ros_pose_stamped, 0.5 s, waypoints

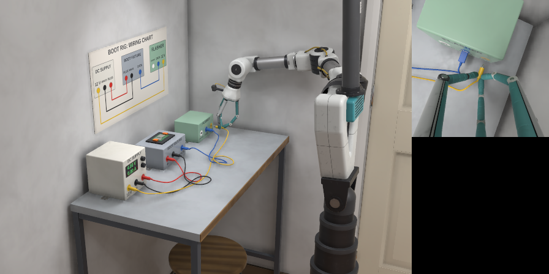R 668 -500 43, 28 2 -96, -12 -99 -5, 5, tips 0 -12 199, 4 6 198, -6 6 197. Base. Camera -356 1669 914, 42 -83 -36, -89 -45 -1
pose: {position: {x: 0.6680, y: -0.5005, z: 0.0433}, orientation: {x: -0.988, y: 0.063, z: -0.142, w: 0.017}}
gripper: {position: 0.0053}
thumb: {thumb_x: 0.0000, thumb_y: -0.0121, thumb_z: 0.1988}
index: {index_x: 0.0039, index_y: 0.0057, index_z: 0.1978}
middle: {middle_x: -0.0057, middle_y: 0.0059, middle_z: 0.1973}
base: {forward: 0.0000, left: 0.0000, turn_left: 0.000}

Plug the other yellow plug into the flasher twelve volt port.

pose: {position: {x: 0.6787, y: -0.4995, z: 0.0453}, orientation: {x: -0.991, y: 0.063, z: -0.119, w: 0.009}}
gripper: {position: 0.0000}
thumb: {thumb_x: 0.0000, thumb_y: 0.0022, thumb_z: 0.1938}
index: {index_x: -0.0073, index_y: -0.0053, index_z: 0.1918}
middle: {middle_x: 0.0055, middle_y: -0.0033, middle_z: 0.1921}
base: {forward: 0.0000, left: 0.0004, turn_left: 0.000}
